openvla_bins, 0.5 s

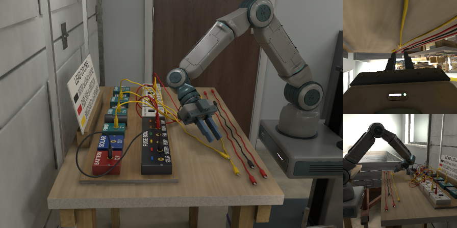R 129 69 1040, 48 78 -40, 80 -19 58, 22. Base. Camera 1266, 3 -93 -36

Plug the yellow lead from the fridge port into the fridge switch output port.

141 161 117 127 154 140 50 128 128 128
